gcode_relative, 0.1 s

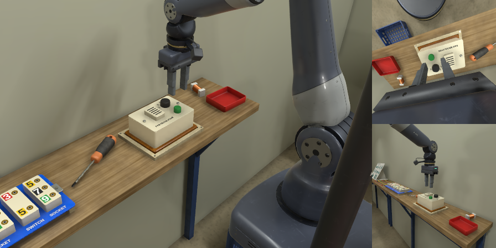R 501 44 164, 1 1 -100, -12 99 1, 36. Base. Camera -242 671 720, 61 -55 -57, -64 -76 4

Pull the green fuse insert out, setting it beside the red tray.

G91 G1 X2.7 Y-3.6 Z-16.1 A0.0 B0.0 C0.3 S36.2
